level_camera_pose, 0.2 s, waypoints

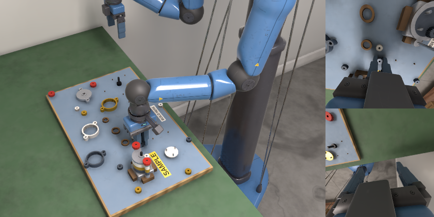R -190 854 1350, 0 100 0, -49 0 87, 94. L -71 964 834, 0 100 0, 86 0 51, 15. Base. Camera 1004, 0 70 72, 100 0 0
R453714588500600500451500587094 L482741459500600500586500551015 B500500500

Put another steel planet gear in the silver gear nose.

L482735459500600500586500551000
